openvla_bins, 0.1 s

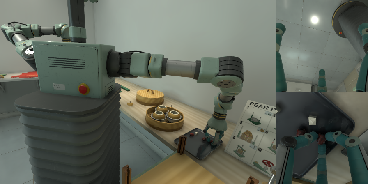R 421 278 751, -5 95 30, 67 26 -70, 18, tips 0 -18 146, 14 8 146, -14 8 146. L -503 -195 978, -5 95 30, 99 9 -12, 142, tips 0 82 147, 71 -41 147, -71 -41 147. Base. Camera 490, 5 -95 -30

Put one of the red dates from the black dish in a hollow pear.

128 123 127 128 128 128 5 128 128 128 128 128 128 128 128 128 128 128 128 128 128 128 255 128 128 128 128 128 128 128 128 128 128 128 128
